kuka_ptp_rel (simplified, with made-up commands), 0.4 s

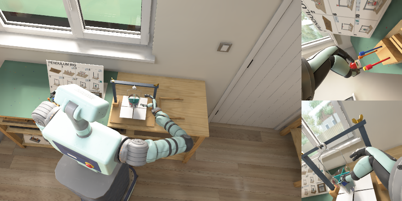R joints 47 51 -82 89 58 27 69, 479 -78 235, -1 97 -25, 99 3 10, 60, tips 13 3 105, 20 76 105, 5 75 105. L joints -8 13 11 105 -13 -112 50, 237 533 158, -62 55 -56, -65 -76 -2, 14, tips 13 -21 104, 13 -57 105, 5 -36 62. Torso joints 411. Base. Camera -264 -364 1486, 51 16 -84, 41 -91 7

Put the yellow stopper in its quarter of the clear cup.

R: PTP_REL {A1 0.09, A2 -0.07, A3 -0.12, A4 -0.18, A5 -0.11, A6 0.11, A7 0.15}
R: GRIP(60.0)
L: PTP_REL {A1 -1.80, A2 0.21, A3 1.81, A4 0.58, A5 2.47, A6 3.53, A7 0.60}
L: GRIP(13.8)
